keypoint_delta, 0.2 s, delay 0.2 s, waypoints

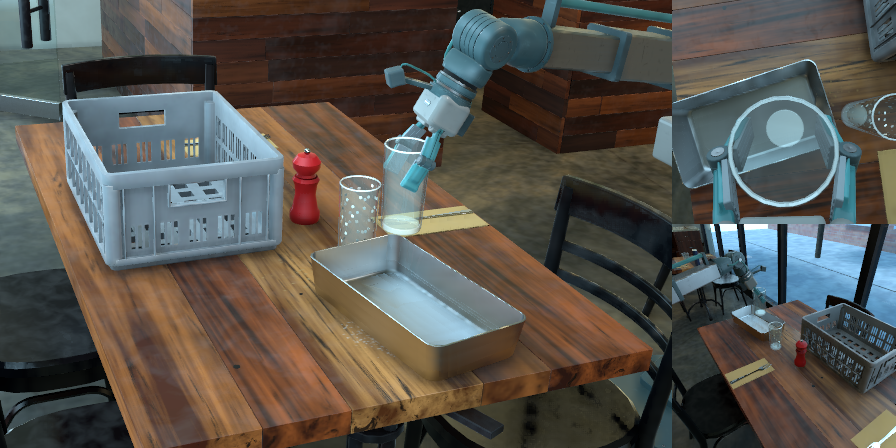R 127 533 1392, -46 88 -14, -29 0 96, 62. Base. Camera 747, 2 41 91, 100 -5 0

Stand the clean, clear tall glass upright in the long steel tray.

R522535434504501505501501477 B500501500
